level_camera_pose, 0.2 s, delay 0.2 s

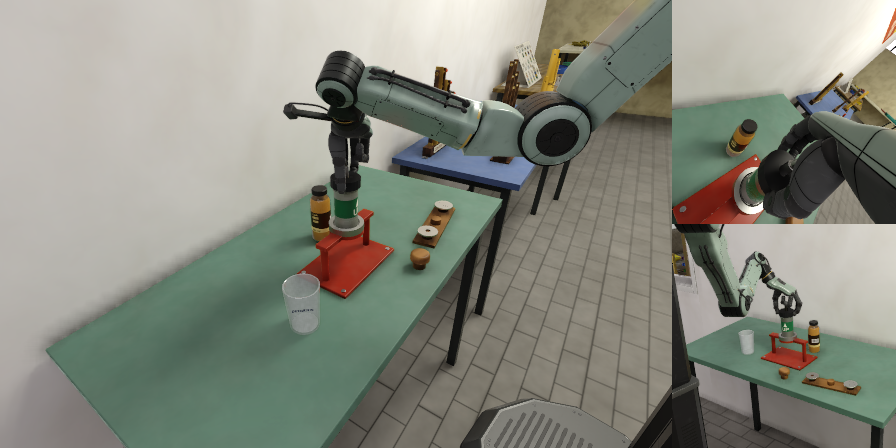R 11 340 767, -1 100 0, 22 0 98, 61, tips 20 12 149, 31 92 150, 8 92 150, -13 51 67. Camera 1401, -2 52 86, 100 3 0
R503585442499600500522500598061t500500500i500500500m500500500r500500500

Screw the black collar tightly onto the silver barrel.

R503585441500600500537500593046t501519499i499488499m500489498
